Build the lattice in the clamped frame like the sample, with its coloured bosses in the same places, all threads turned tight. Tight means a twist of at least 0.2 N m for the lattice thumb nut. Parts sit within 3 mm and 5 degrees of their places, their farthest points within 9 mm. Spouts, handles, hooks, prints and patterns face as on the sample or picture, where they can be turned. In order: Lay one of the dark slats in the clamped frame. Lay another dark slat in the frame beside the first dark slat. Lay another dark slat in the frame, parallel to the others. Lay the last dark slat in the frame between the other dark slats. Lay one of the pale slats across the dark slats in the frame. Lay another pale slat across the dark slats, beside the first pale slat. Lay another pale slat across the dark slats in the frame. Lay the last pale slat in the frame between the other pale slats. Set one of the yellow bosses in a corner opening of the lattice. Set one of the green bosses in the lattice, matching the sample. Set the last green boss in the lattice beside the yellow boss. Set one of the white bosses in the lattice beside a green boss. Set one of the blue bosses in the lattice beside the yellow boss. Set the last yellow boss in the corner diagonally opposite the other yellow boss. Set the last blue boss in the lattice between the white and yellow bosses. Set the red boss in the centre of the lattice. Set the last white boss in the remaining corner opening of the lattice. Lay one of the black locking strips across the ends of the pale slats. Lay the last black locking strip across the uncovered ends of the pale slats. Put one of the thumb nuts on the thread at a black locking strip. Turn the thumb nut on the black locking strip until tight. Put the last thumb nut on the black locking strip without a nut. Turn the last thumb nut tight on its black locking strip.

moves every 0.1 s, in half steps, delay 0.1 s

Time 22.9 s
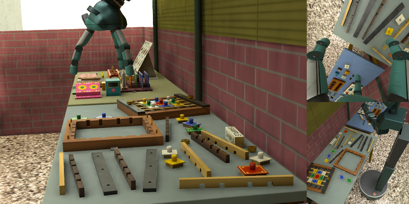C511 R472531521500600500598500518148t500416653i573542653m427542653e442468569

hold
R497508501t500506500i495497500m505497500
R493518503t500512500i490494500m510494500
R490536508t500511500i490494500m510494500
R488552511502498501500t500509500i491495500m509495500
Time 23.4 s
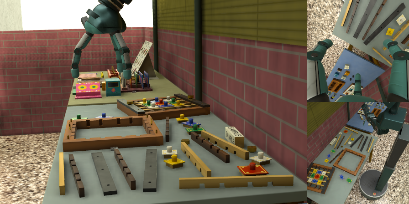C511 R471535522500600500598500518131t500426653i564537653m436537653e441472570

R481568518t500506500i491495500m509495500
R472580524502496501500t500505500i491495500m509495500
R467586528499496502500t500505500i491495500m509495500
R466586530t500507500i491495500m509495500
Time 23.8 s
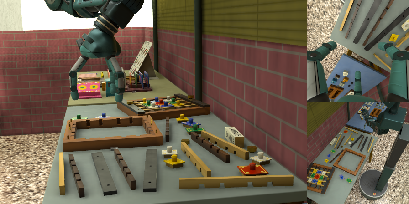C511 R466552527499600501598501521110t500434653i554531653m446531653e436488575

R463586533500496500500t500508500i491495500m510495500
R461584537501496498500t500508500i490494500m510494500
R459584540499496497500t500508500i490494500m510494500
R462582539499496497500t500508500i490494500m510494500
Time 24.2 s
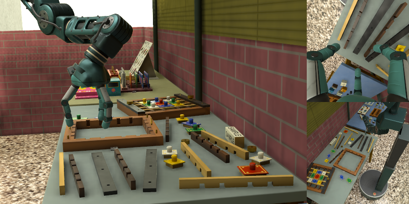C511 R457571535500600501597500523086t500443653i542524653m458524653e427504583

R461580541500496500500t500508500i490494500m510494500
R461578541497496501500t500508500i489494500m511494500
R463572538t500511500i489494500m511494500
R467562531500498500500t500512500i489494500m510494500
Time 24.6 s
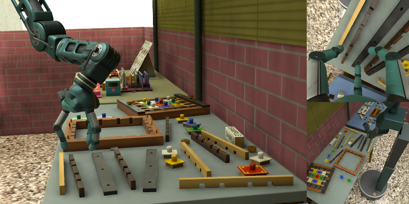C511 R449588543500600500597500526061t500454653i530517653m470517653e419514592

R475548524t500513500i495497500m505497500
R484534516t500513499i496498499m504498499
R492520509t500502499i497498499m503498499
Rt500506498i489493496m511493496
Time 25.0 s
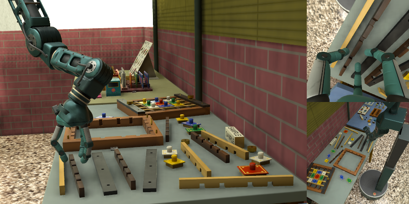C511 R445596547500600500596500526041t500468652i524514652m476514652e416517594

Rt500503500i499500500m501500500
R500500500
Rt500503501m496502502
R502512501t500504501i501501501
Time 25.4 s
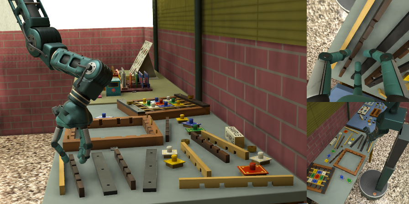C511 R445596547500600500596500526036t500471652i522513652m478513652e416517594

R504530501499500497500t500504499i494497498m506497498
R504536501t500508497i488493495m512493495
R503528499t500501500i500500501m501500500
R500518500t500503500i499499500m502499500
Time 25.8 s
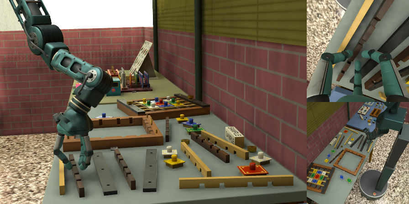C511 R445602547501600500596499526021t500478651i515509650m485509650e419515592

R498512499t500499502i503502503m497502503
R497510501t500503501i498499501m501499502
R500506500t500504500i498499501m502499501
R500504500t500505500i496498500m504498500
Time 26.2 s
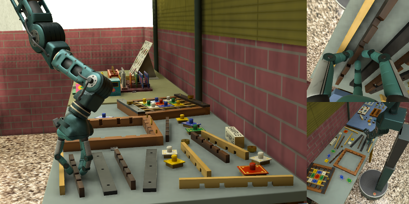C511 R445605547501600500596499526023t500479653i517510652m483510653e420513591

Rt500505500i496498500m505497500
R500502500t500499500i496498500
Rt500499500i501500500m505497500
Rt500507497i494496497m506496496
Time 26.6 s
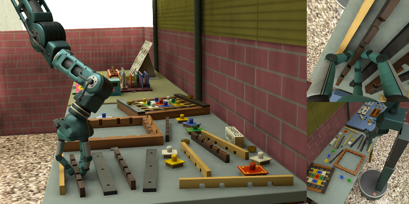C511 R445605547501600500596499526017t500480653i514508653m487507653e420513590

Rt500514494i487493492m512493492
Rt500519491i482489488m516490488
R500490500i486491491m514491491
R500476500t500518492i490493494m511493493
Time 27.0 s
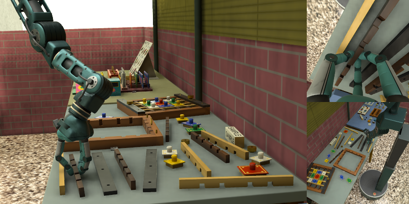C511 R445604547501600500596499526009t500481653i508505649m492505650e420514591

R500460507500496500500i491494495m509493494
R500448514500488500500t500518491i491493494m509493494
R499452526500480500500i492493494m509492494
R503468535500474500500i492493494m508492494
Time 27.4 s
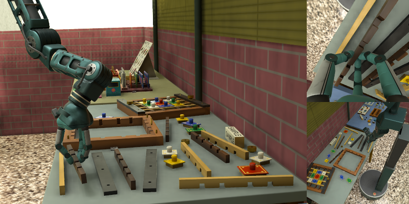C511 R445595550501600500594499534009t500480653i508505650m492505650e413520598

R503482543500468500500t500519491i493492494m508492494
R502492544500464500500i493492495m507491494
R501498546502464501500i493491494m507491494
R501500546500464500500i493491494m507491494
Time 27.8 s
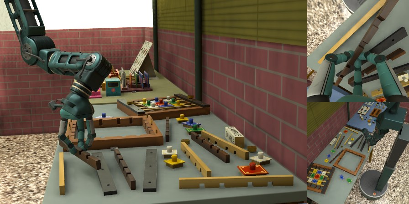C511 R445592560500600501582499557009t500481653i508505650m492505650e407525608

R501500546500462500500i494491494m506490494
R501500546500462500500t500519490i494490494m506490494
R502498547500462500500i494490495m506490495
R502498547500462500500i495490495m505490495
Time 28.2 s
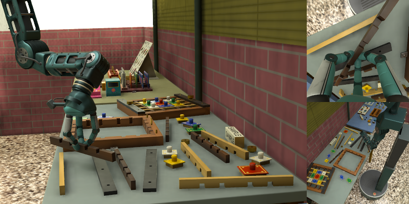C511 R446592570500600500562500578009t500481653i508505649m492505650e399529616

R502500547500464500500t500520490i495490495m505490495
R501500546500464500500i495490495m505489495
R501500546501464498500i496489495m504489495
R499500548501464498500i496489496m504489496
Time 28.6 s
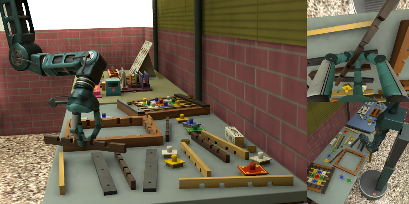C511 R446592580500600500538500592009t500481653i508505649m492505650e392530622

R501500549500464500500i496489496m504489496
R502498547500464500500i497489496m503489496
R503498545500464500500i497489496m503489496
R503500545502462501500i497489496m503489496
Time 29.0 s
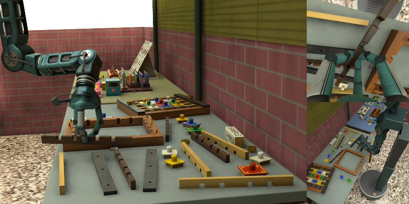C511 R446592591500600500511500599009t500481653i508505650m492505650e385531625

R501500546503462499500i498489496m503489496
R501498546501464498500i498489496m502489496
R501498546500464500500t500521489i498489496m502489496
R501498546500464500500i498489496m502489496
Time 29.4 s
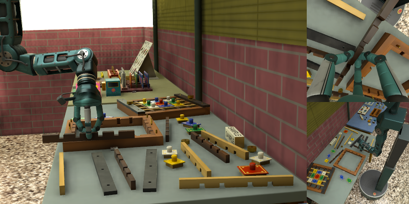C511 R446592601499600500483500598009t500481653i508505650m492505650e378531626

R502500547501464498500i498489496m502489496
R502500547501464498500i498489496m502489496
R503498545500464500500i498489496m502489496
R501500546502462501500i498489496m502489496
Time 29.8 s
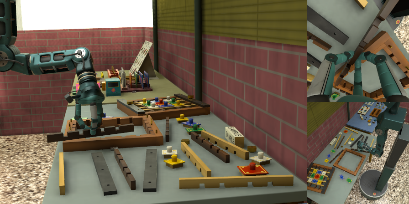C511 R447591611500600500456500590009t500481653i508505650m492505650e374531626

R501500546503462499500i498489496m502489496
R501498546501464498500i498489496m502489496
R501498546501464498500i498489496m502489496
R501498546501464498500i498489496m502489496
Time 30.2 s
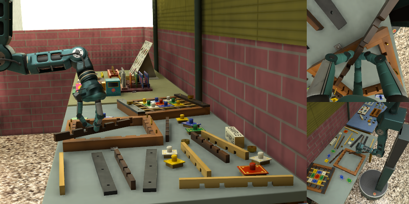C511 R447591621500600500433500574009t500481653i508505650m492505650e370530624

R502500547501464498500i498489496m502489496
R502500547500464500500i498489496m502489496
R501500549500464500500i498489496m502489496
R502498547500464500500i498489496m502489496
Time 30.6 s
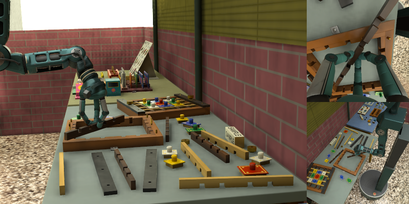C511 R447591632500600500415500553009t500481653i508505649m492505650e369530622

R501498546500462500500i498489496m502489496
R501498546500462500500i498489496m502489496
R501500546500462500500i498489496m502489496
R502500547503462499500i498489496m502489496
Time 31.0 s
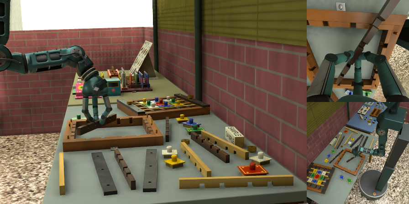C511 R448591642500600499403501526009t500481653i508505649m492505650e370530621

R502500547503464499500i498489496m502489496
R502498547500464500500i498489496m502489496
R503500543500466500500i498489496m502489496
R503502535502470501500i498489496m502489496
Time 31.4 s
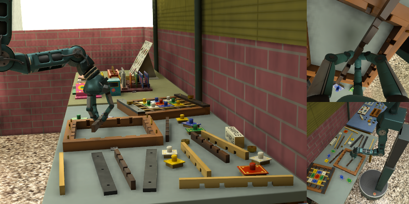C511 R448591652500600499400500499009t500481653i508505649m492505650e372530621

R501504527502478501500i498489496m502489496
R499506519500484500500i498489497m502489497
R499506512501490498500i498489497m502489497
Ri498489496m502489496
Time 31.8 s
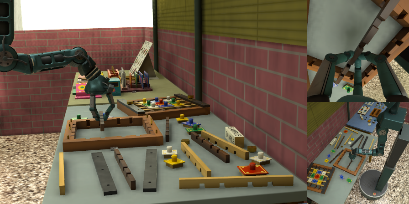C511 R448592657501600500401501485009t500481653i508505650m492505650e373530621

Ri498489496m502489496
R498500499i498489496m502489496
Ri498489496m502489496
R500500500i498489496m502489496
Ri498489496m502489496
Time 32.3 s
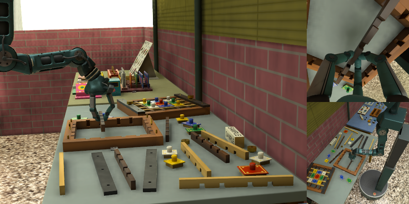C511 R448592657501600500401501485009t500481653i508505649m492505650e373530621

R498502496500502493500i498489496m502489496
R494506494501502488500i498489496m502489496
R494506494i498489496m502489496
R499506497499500497500i498489496m502489496
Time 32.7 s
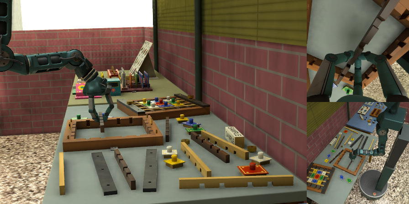C511 R447593656506600500401506486009t500481653i508505649m492505650e370530619

R500508500i498489496m502489496
R502508501i498489496m502489496
R499508502i498489497m502489497
R499508502i498489497m502489497
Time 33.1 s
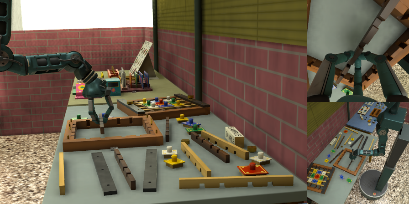C511 R448595656506600500401506486009t500481653i508505649m492505650e371530619

R498508503i498489496m502489496
R498508506i498489496m502489496
R499510504503500499500i498489496m502489496
R501510503504500501500i498489496m502489496
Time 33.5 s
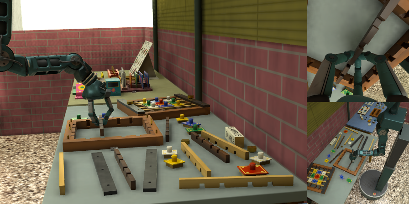C511 R447597657506600501401506486009t500481653i508505650m492505650e371530619

R500508500504500501500i498489496m502489496
R500508500504500501500i498489496m502489497
R501508498504500501500i498489496m502489497
R501508498504500501500i498489496m502489497
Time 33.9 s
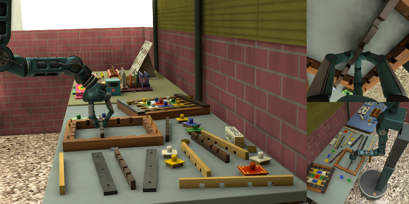C511 R447599656506600504401506486009t500481653i508505650m492505650e370530620

R499510497t500518492i488493492m513492491
R499512497
R500510500
R502508501
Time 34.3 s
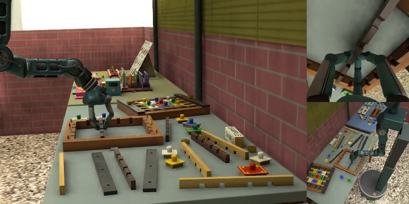C511 R447602656506600505401506486008t500480653i507504649m493504649e370530620

R500508500
R500510500m511493492
hold
R500504500
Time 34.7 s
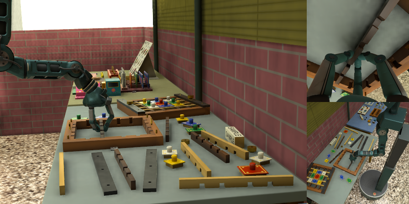C511 R447603656506600505401507486008t500480653i507504649m493504649e371530620

hold
hold
R502500501t500519491i490493494m511493493
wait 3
R500500500i490493493m510493493
Ri490493493m510493493
Ri491493494m510492493
Ri491493494m510492493
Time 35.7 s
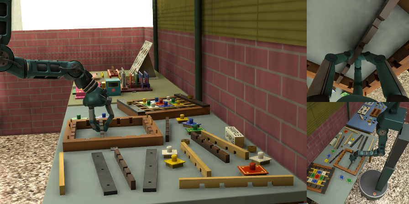C511 R447603656506600505401506486010t500478654i508504649m492504650e371530620

Rt500517492i492493494m509493494
Rt500508497i496497498m504497498
Rt500499500i501500500m499500500
Rt500499500
Rt500499500i502501500m498501500
Rt500499500i502501500m498501500
Rt500497499i504502500m496502500
Rt500495499i510506502m490506502
Rt500497499i511507502m489507502
Rt500501499i508505502m492505502
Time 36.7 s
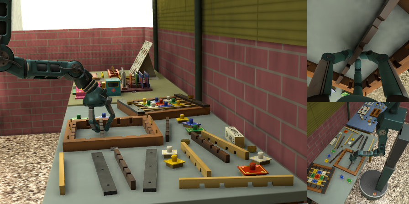C511 R447603656506600505401506486026t500473653i516509651m484509651e371530620

hold
R502492501i501501501
R503480499t500501500
R504468491500502500500
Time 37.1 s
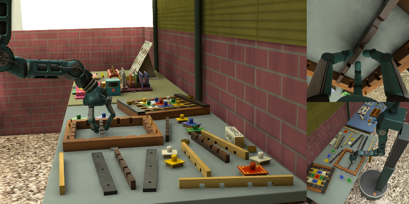C511 R448601656506600505401506486031t500476652i520512652m480511652e371530620

R506462477500506500500t500498500i502501500m498501500
R512468457499512502500i503502500m497502500
R519480438499518502500
R525490418499522502500
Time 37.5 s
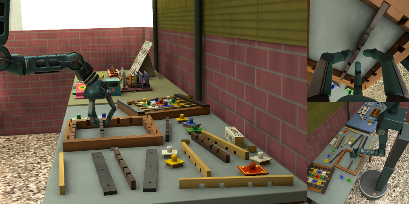C511 R450594648505600505400506495035t500474652i523513652m478513652e368530621

R529498406499526502500
R532500401499528502500
R532502401496528502500
R530504400496528502500
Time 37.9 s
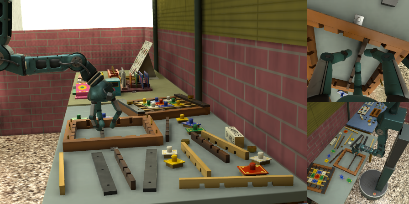C511 R457594626504600503401504515037t500474652i523513652m477513652e371530626

R530504397498528503500
R530504397498530503500
R530504400496528502500
R529502402496528502500
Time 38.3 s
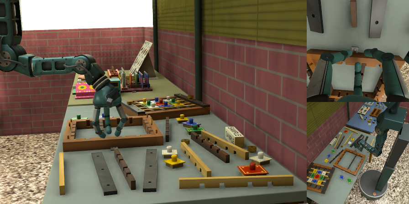C511 R464595604503600502407502536037t500474652i523514652m477513652e382531626

R530502400497528501500
R530502400497528501500
R530504400499526502500
R530502400501526503500
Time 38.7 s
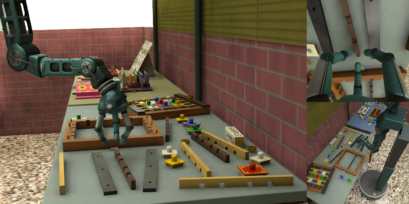C511 R470596582502600501416501555037t500474652i523514652m477513652e395530620

R532502401498528503500
R528502411498526503500
R522504423499522502500
R516508443498516499500
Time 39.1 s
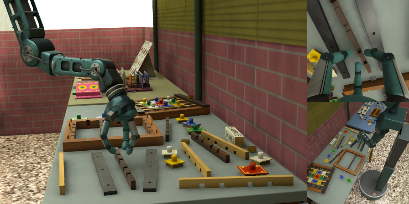C511 R476597563500600501428499570037t500474652i523514652m477513652e409525609

R513508463497510501500
R507506483
R502502494
hold
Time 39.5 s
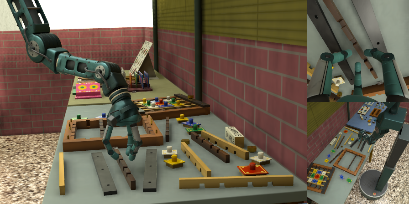C511 R478598557499600500432499573037t500474652i523514652m477513652e413522605

hold
R502510501501502498500t500501500
R503520502t500502500i498499500m502499500
R503524502t500506498i492495497m508496497
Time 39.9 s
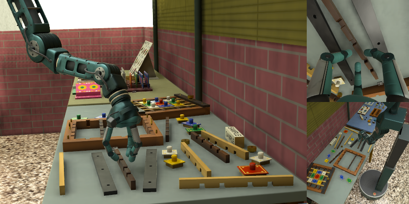C511 R478600558500600501432499574036t500475652i523513652m477513652e414522605

R502520501t500504500i496498500m503498500
R500516500t500504501i497498501m502499501
R500512500t500502501i499499502m503498502
R500508500t500504501i502501501m502499501
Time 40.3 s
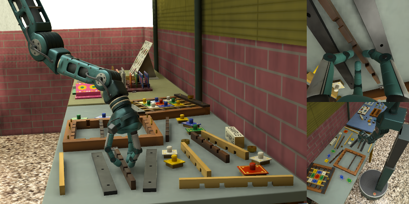C511 R478604558500600501432500574026t500480653i519511653m481511652e416521604

R500506500t500505500m504498500
Rt500505500m505497500
R500502500t500506500
Rt500505500m504497500
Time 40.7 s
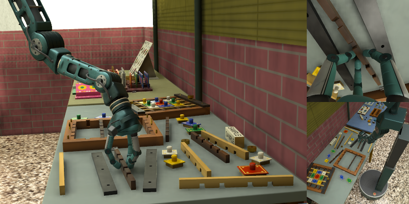C511 R478605558500600501432500574020t500486653i521512653m486508653e416521604

Rt500505500m505497500
Rt500506500m505497500
Rt500506500m505497500
Rt500506500m505497500
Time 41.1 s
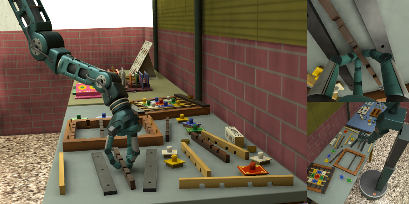C511 R478605558500600501432500574012t500492653i521512653m491505653e416521604

Rt500503499i496498499m503498499
Rt500507495i490494495m509495494
R500496500t500510493i485491493m513492490
R502482501t500511493i485492493m514492490
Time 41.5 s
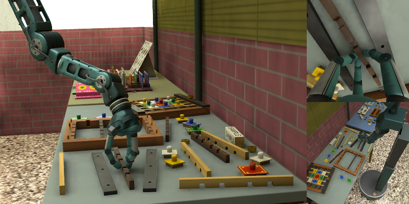C511 R478605558500600501432500574007t500494652i519511652m493504652e416521604

R498466506t500511494
R492454519i486492493
R486452536t500513493i484491492m515491490
R476460558t500514492i482490491m517490488
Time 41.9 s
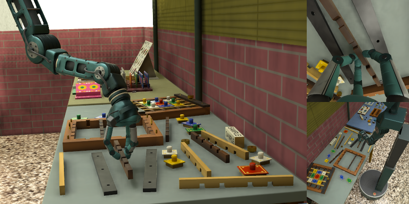C511 R477596562500600500432500574007t500494652i519511652m494504652e410524609

R466474576500502500500t500515491i481489490m518490487
R463488588
R463496595500502500500
R461498599500504500500
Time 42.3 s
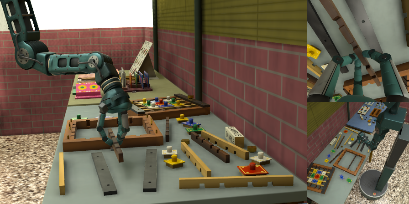C511 R469592580501600500433501574006t500494652i518511652m494504652e397529620

R461498599502504501500
R462498597502504501500
R460498596
R460498596502502501500
